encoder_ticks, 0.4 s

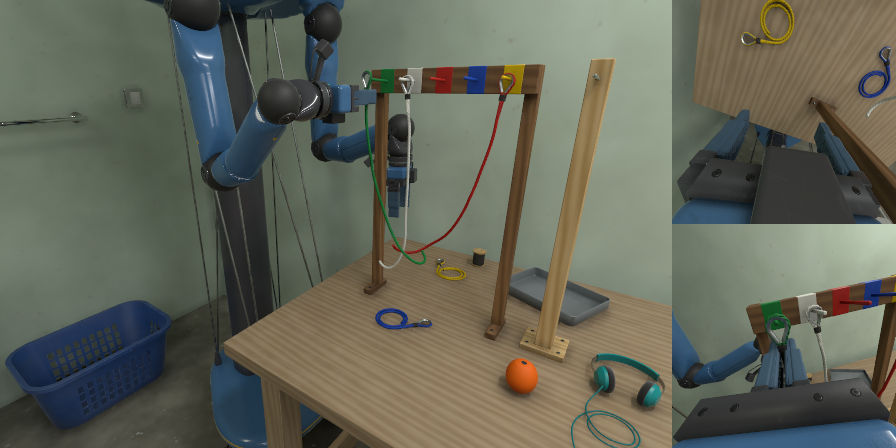R joints 11 4 125 92 -92 128, 437 -57 515, 14 99 0, 99 -14 0, 10. L joints -8 -6 118 0 -110 22, 394 172 203, 4 0 -100, 24 -97 1, 94. Torso joints 803. Base. Camera 928 -754 547, -60 72 -35, 77 64 -1
2171,2090,3466,3093,999,3506,10,1958,1981,3387,2046,799,2299,94,803,0,0,2048

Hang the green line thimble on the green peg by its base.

2134,2082,3470,3070,1028,3501,0,1958,1981,3387,2047,800,2298,94,803,0,0,2048
